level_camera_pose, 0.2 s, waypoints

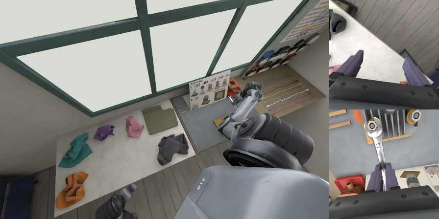R 573 787 440, 0 100 0, -93 0 -36, 12. L -198 722 -157, 0 100 0, -64 0 -77, 94. Base. Head -50 64. Camera 1010, 0 90 44, 100 0 0
R643697360500600500407500464012 L450680211500600500436500423094 B500500500 E500500

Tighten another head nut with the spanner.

R649697361500600500401500489000 L451680211
